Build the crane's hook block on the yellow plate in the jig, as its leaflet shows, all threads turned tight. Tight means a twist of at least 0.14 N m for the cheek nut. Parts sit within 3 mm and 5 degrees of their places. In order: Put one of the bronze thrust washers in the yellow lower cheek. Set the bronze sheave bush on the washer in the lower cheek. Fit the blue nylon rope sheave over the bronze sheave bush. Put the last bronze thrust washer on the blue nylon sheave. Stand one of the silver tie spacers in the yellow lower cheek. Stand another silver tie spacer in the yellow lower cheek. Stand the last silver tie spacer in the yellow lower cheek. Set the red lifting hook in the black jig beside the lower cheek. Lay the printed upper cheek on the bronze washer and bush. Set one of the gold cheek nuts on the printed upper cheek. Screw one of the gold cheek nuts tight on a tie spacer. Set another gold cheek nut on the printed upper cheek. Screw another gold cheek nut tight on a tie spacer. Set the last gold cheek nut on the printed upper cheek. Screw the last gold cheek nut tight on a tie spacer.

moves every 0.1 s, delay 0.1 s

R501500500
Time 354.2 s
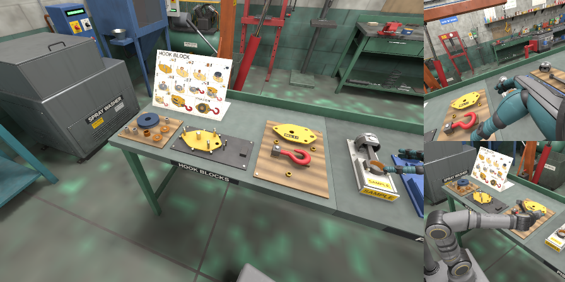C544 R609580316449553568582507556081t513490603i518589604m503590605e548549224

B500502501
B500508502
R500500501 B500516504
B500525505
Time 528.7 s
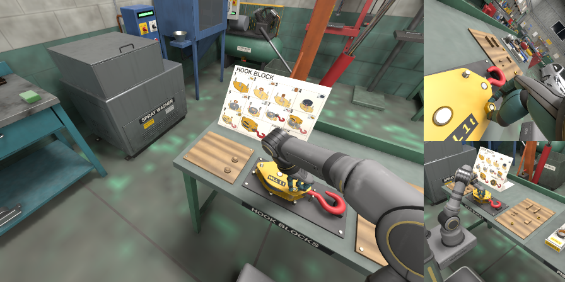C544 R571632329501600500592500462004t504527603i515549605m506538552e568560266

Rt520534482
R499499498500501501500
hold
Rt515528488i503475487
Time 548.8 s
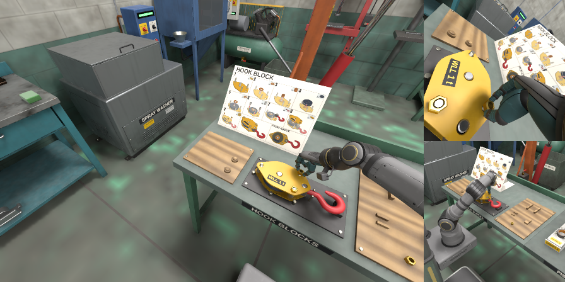C544 R581631346500600498487502599005t509526604i514552605m505536557e584559247

R501499499501567499500
R501497499502566499500t507515495m500500498
R501496499502568499500
R501497500502571498500
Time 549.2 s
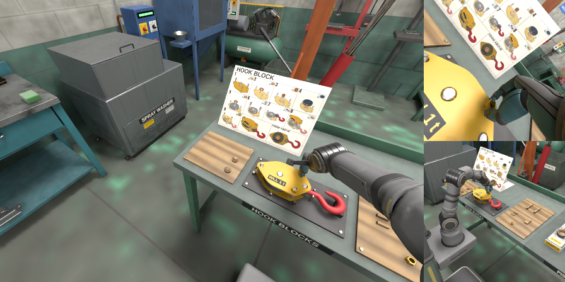C544 R581631345498600498558503582005t512527604i514553605m505537555e563552251

R501497501501574497500t504513496m500501498e500516540
R501497501500576497500
R501497501500577498500
R500497500500577498500
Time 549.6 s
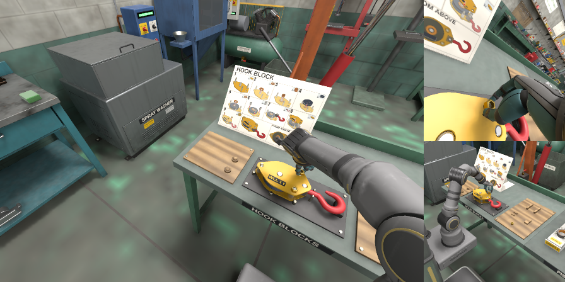C544 R581631346498600500599502512006t512526604i514552605m505537553e564558266

R499498500499577498500t504516495
R499498500499571498500
R499498500499561499500
R499498499499545499500
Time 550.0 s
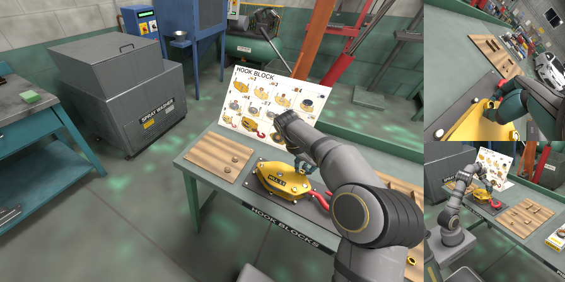C544 R581631345499600501577501437006t512526604i514552605m505537553e563572282

R499498499499527500500
hold
R500497500
hold
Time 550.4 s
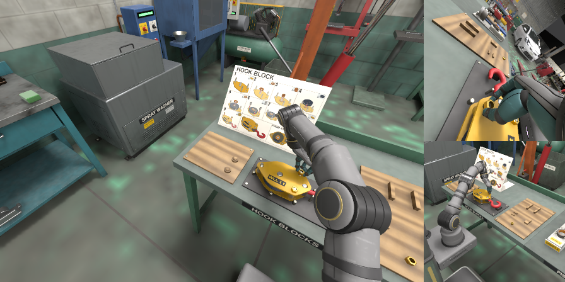C544 R581631345500600500560500420006t513526604i514552605m505537553e563577286

hold
hold
Rt502512496i501487496
R500496500500498500500t501505499i500495499
R500495500500493500500t500499500i501500500
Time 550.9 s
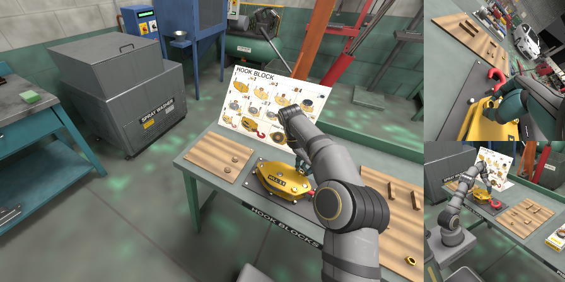C544 R581631345500600500560500420006t513526604i513553606m505537553e563578287

R500495499500486500500i501501500
R501495499500475500500t500498500e502479484
R501496499501464500500t500497500i500501499e503471476
R501497500501450500500t500494500i500504499m500500501
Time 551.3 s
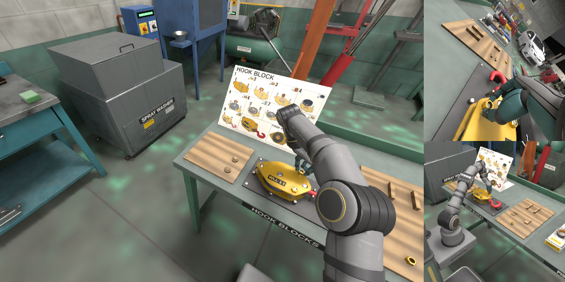C544 R581630345500600500574500432009t513524604i514555606m505537553e563572282

R501498500501438500500i499505499m500499505
R501499500500430500500m500498506
R501499499500426500500i499501500m500499506
R501500499500425500500t499500500m500500505
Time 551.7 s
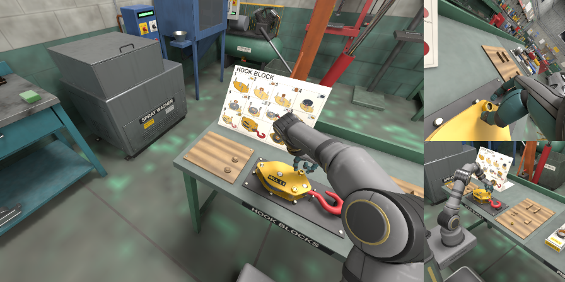C544 R581629346499600500600501494016t513519604i513560605m505536558e563559267

R500500498501426500500
R500500499501430500500
R500500499501434500500
R501500500501438500500e513495477
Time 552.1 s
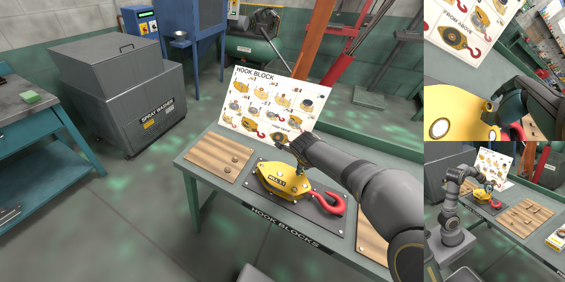C544 R581629345499600499572501569016t513519604i513560605m505536562e562552252

R502500501501441500500
R502499501501442501500m500500501
R502498502501438501500e575526488
R502496502502432502500
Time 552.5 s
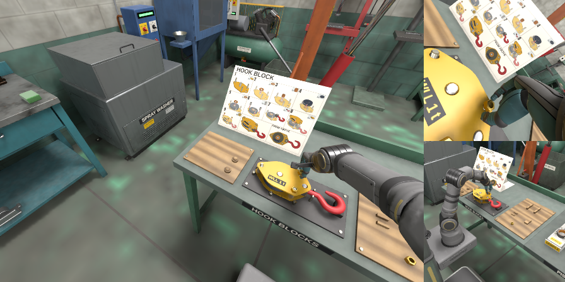C544 R581630345501600498513502599016t512519604i513560605m505536562e574554248

R502494502502428503500
R503494502502426503500
R503496501501425503500
R502500500501425502500
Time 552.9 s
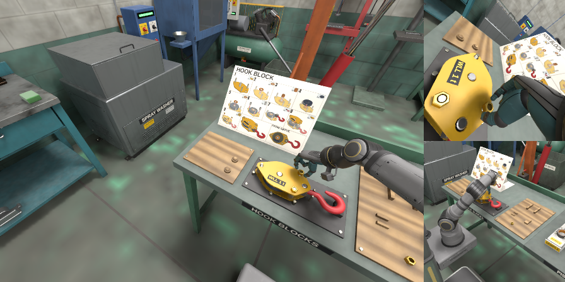C544 R581629346501600499438501579016t512519604i513560605m505536562e600573252

R501502500500425502500
R500504500500426501500
R500505500500434501500
R499505499500446501500
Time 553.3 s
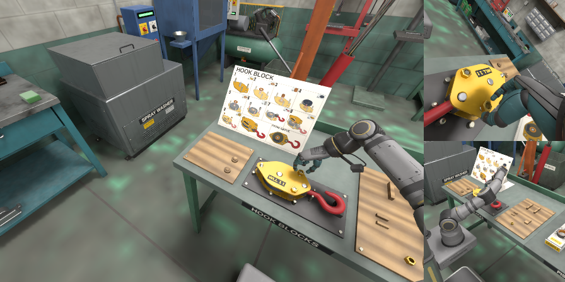C544 R581629346500600501400500507016t512519604i513560605m505536562e598589272

R499504498499465500500
hold
R500500499
hold
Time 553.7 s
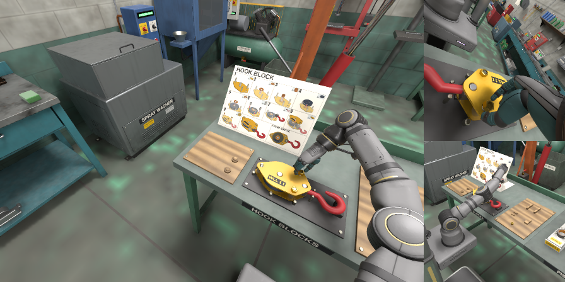C544 R581631345499600500405499468016t512519604i513560605m505536562e591593280

hold
R500499500500500500500
hold
Rt500505500i500496500
R501500500500501500500
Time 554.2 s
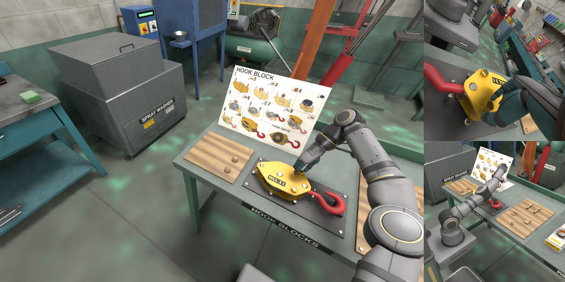C544 R581631346500600500405500468015t513520604i513559605m505536562e591593281

R501500500500503500500t500505500i500496500
R501500499500506500500t500504500i500496500
R501499499500513500500t500504500i500496500
R500499499500524500500t500499500i500496500
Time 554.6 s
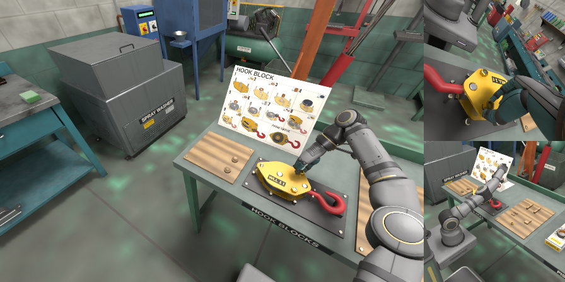C544 R581631346500600500404500473008t512525605i513554605m505536562e593593279

R501499500500539500500t501503499i500498499e528485460
R501499500500555500500t501510497i501492497m500500498
R501499499500567500500t502516495i502487495m500500497
R500499499501574501500t502516495i502486495
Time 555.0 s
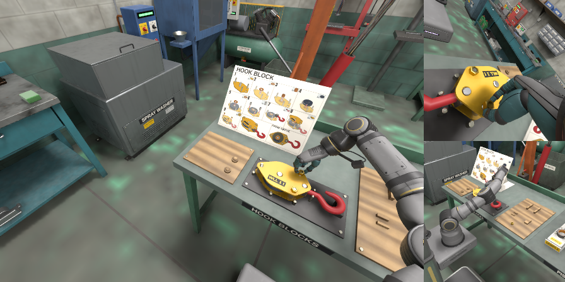C544 R581631346501600499403501525006t513526604i513553605m505536561e601585264

R500499499501576501500i502486495m500500497
R500499499501576501500m500500497
R500500499500576501500
R499502499500576500500m500500497
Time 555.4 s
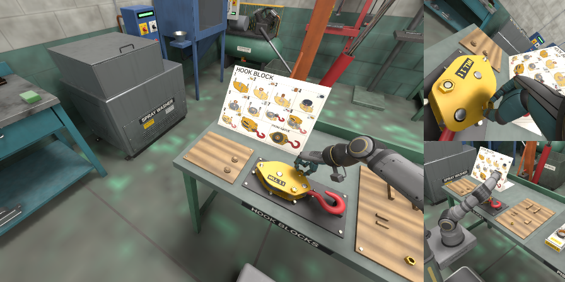C544 R581631346500600499455501590006t512526604i513552605m506536557e593566248

R500502499500574500500
R500500500501568500500
R501497500502563500500m500500498
R501496500502563499500
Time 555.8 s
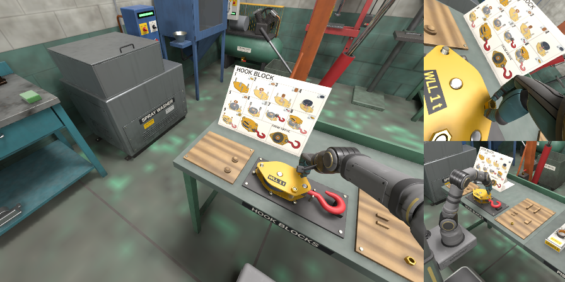C544 R581632345499600498532502595005t511527604i513553605m506536555e566552250

R501497501501565498500
R501497501501569498500t504514495m500501499e494510531
R501497501500573497500
R501497501500575498500
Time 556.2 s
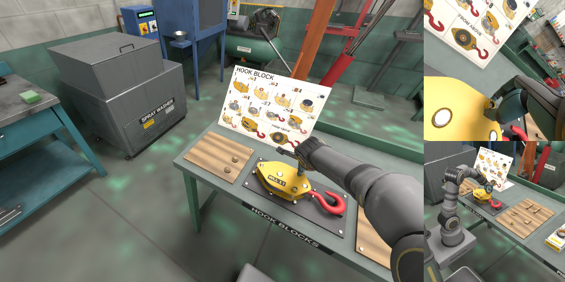C544 R581631345498600500588502548006t512527604i513553605m506537553e562554258

R501497501499576498500
R500498501499576498500
R500498500498576498500
R499498500498570499500
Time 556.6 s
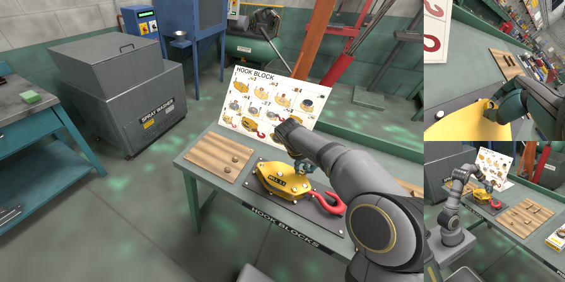C544 R582631346499600501594502465006t511526604i513552604m506537553e562565276

R499498499498559499500
R499498499499541499500
R499497499499523499500
hold
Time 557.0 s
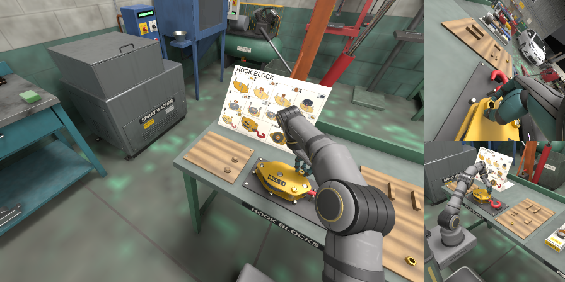C544 R581631345500600501562500422006t512526604i513553605m506537553e562576286

hold
hold
hold
hold
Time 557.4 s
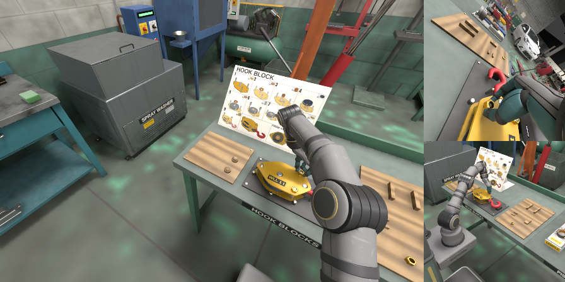C544 R581631345500600500560500420006t512527604i513553605m506537553e562577286

Rt502511497i501490497
R501496500500498500500t500503499i500497499
R501495500500493500500t500499500i500501500
R501495499500486500500t500498500i500501500
R500496499500475501500t500498500i500501500e502479484
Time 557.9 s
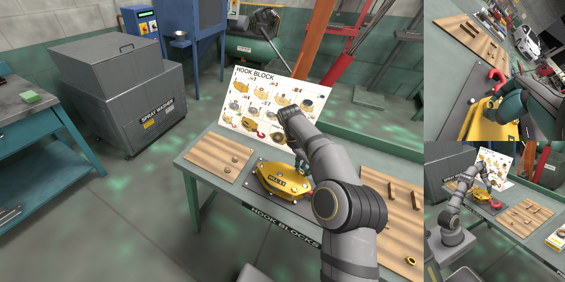C544 R581630346500600500563500423008t512525604i513555605m506537553e561576286

R501497499500464501500t500497500i500502500e502472476
R501497500500450501500t500497500i500503500
R501498500501438500500i500502500
R501499499501430500500t500497500m500499504
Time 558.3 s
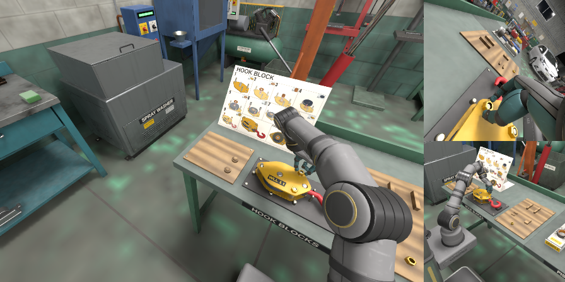C544 R581630346499600500590501456012t512522604i513557605m506537553e562565276

R501499499501426500500i500501500m500499506
R500500499500425500500m500499506
R500500499500426500500m500500505
R500500499501430500500m500501503
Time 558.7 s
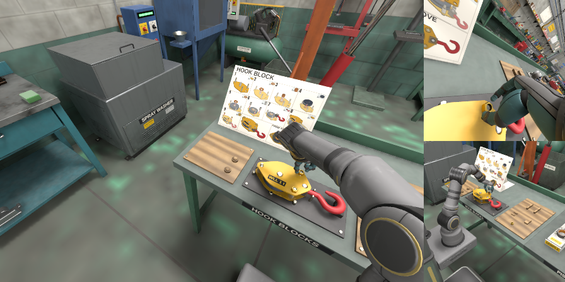C544 R582629346499600500593501535014t512520604i513559605m506536559e561554259

R500500499501436500500m500500502
R500500500501440500500m500500501
R501500501501443500500e525500484
R502500501501444500500
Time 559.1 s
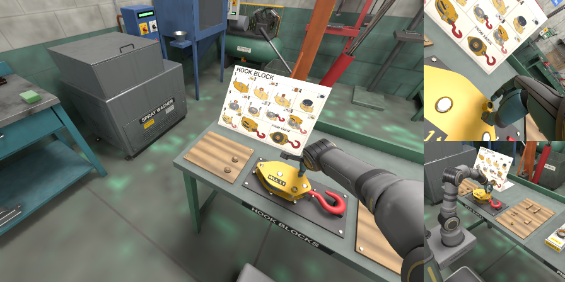C544 R581630345500600498546502589015t512520604i513559605m506536562e563551250

R503498502502440501500
R502496502502434502500
R502494502502429503500
R502494501502426503500
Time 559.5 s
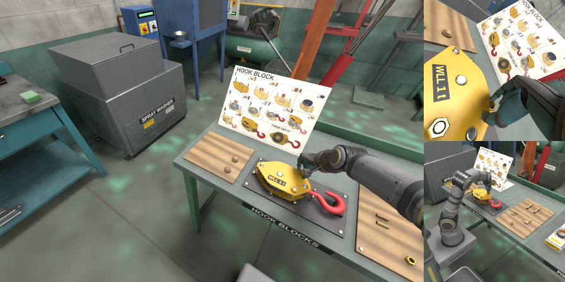C544 R581631345502600498479502598015t512520604i513559605m506536562e585559248

R502496501501425502500
R502499500501424502500
R501502500500425501500
R501504500500425501500
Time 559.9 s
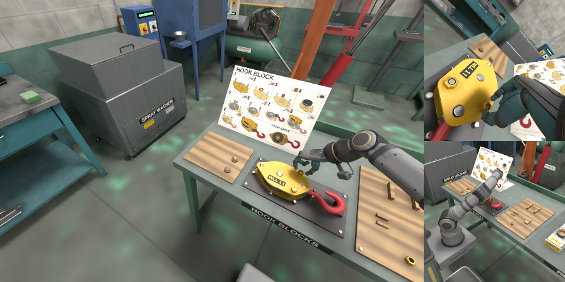C544 R581629346501600500413501550015t512520604i513559605m506536562e600579260

R500505500500433501500
R500505499499443501500
R499504499499461500500
R499502499499478500500
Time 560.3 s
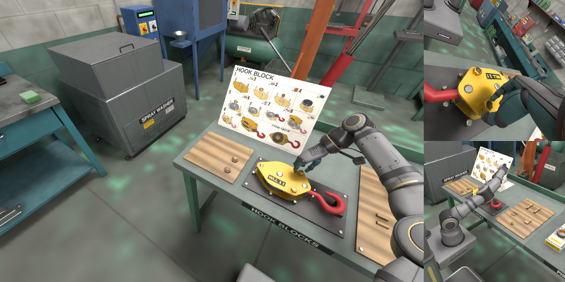C544 R581631346499600501402500479015t512520604i513559605m506536562e592591279

hold
hold
hold
hold
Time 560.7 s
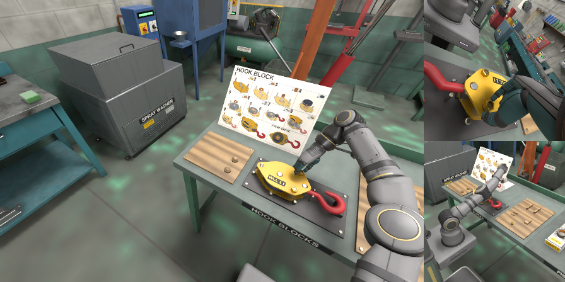C544 R581631346499600500406500467015t512520604i513559605m506536562e590592281

R500499499500501500500t501503500i500497500
R500499499500503500500t501504500i500496500
R500499499500505500500i500496500
R500500499500509500500t500503500i500496500
